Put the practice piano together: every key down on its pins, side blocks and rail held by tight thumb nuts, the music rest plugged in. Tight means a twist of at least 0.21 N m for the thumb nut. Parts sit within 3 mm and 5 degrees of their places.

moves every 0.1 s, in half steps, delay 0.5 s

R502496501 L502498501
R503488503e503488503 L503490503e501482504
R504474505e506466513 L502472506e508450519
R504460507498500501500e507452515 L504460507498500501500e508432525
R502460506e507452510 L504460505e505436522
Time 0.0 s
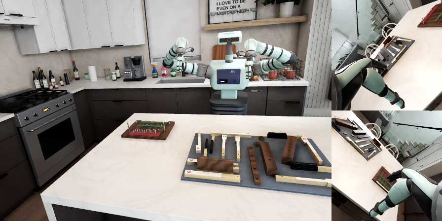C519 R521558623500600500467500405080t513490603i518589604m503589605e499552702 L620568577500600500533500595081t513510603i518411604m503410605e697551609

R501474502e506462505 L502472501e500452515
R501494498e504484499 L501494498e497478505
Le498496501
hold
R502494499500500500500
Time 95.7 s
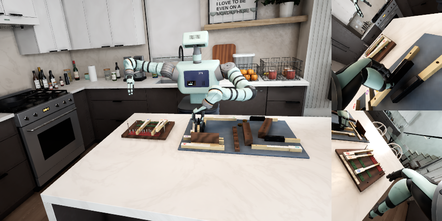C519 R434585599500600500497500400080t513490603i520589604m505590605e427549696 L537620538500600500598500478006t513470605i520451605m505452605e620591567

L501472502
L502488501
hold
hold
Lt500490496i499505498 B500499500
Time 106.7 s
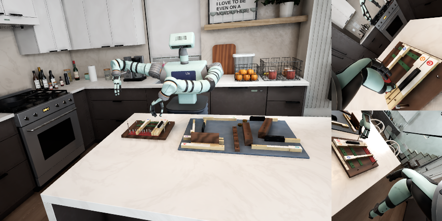C519 R411585603500600500498500400080t513490603i520589604m505590605e403549699 L478609542502600498596497471018t513476605i520445606m505446605e558576574

B500525499
hold
hold
hold
hold
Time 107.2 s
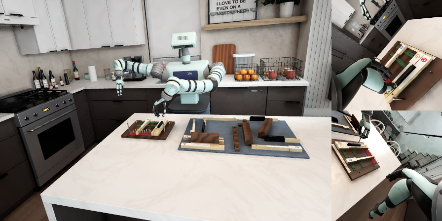C519 R420585601500600500498500400080t513490603i520589604m505590605e413549697 L487609539502600498596497471018t513476605i520445606m505446605e568576570

hold
hold
hold
hold
hold
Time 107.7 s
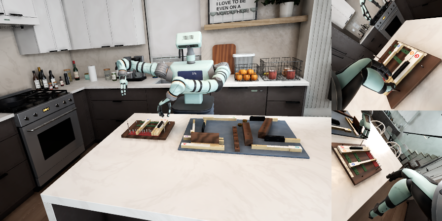C519 R421585601501600500497500400080t513490603i520589604m505590605e415549697 L488609539503600497596496471018t513476605i520445606m505446605e569576570

hold
L518492497t500503500i500497500m500497501
L541488490t500509500i500492500m500491501
L565490486t500513500i500488500m500488500
L578494482501498502500
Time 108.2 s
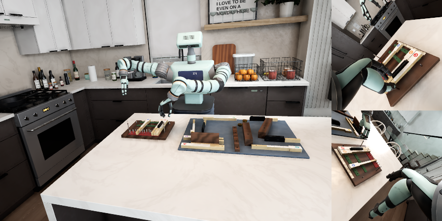C519 R423585600500600500497500400080t513490603i520589604m505590605e416549696 L490609538502600498596497471018t513476605i520445606m505446605e570576570

L589498477
L597498475
L599498474502500499500m500499500
L601498475502498499500
L603496475
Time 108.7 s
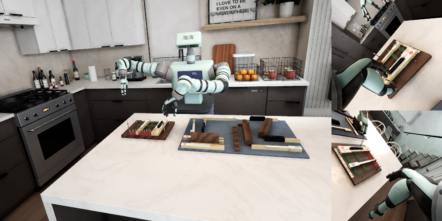C519 R423585600500600500498500400080t513490603i520589604m505590605e415549696 L502607535502600497596498471039t513486605i520435606m505435605e581578567

L602496473502500499500
L602498473
L601498473502498499500
L601498473
L601498473
